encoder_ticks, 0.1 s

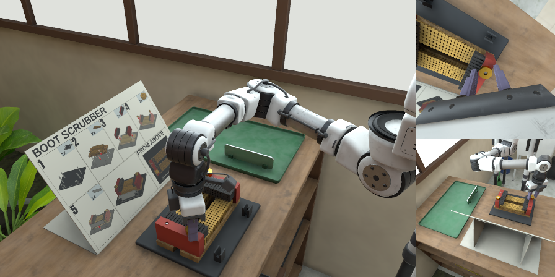R joints 16 95 -78 115 -80 98 -127, 569 289 104, 0 0 -100, -73 69 0, 36. Torso joints 590. Base. Camera 203 733 729, 48 -68 -55, -82 -57 -2
2234,3130,1155,3352,1132,3166,602,36,590,0,0,2048

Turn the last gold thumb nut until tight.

2232,3117,1164,3352,1124,3179,371,36,591,0,0,2048
